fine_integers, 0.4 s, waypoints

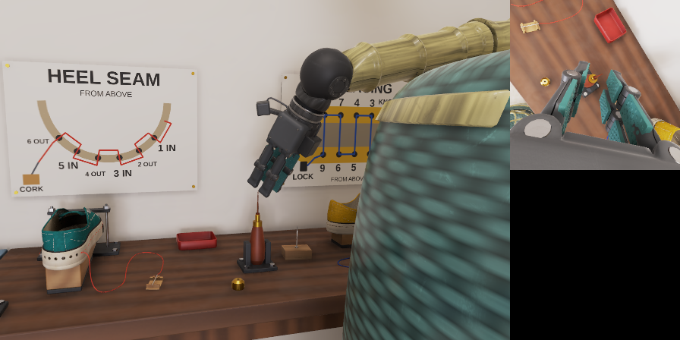R 550 86 188, 47 28 -84, 64 -76 10, 28. Camera -180 319 315, 95 -27 -14, -27 -96 2
55031,8561,18776,-27249,-10453,-8522,2761

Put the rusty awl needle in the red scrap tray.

55592,7916,18766,-27529,-7920,-8510,2762
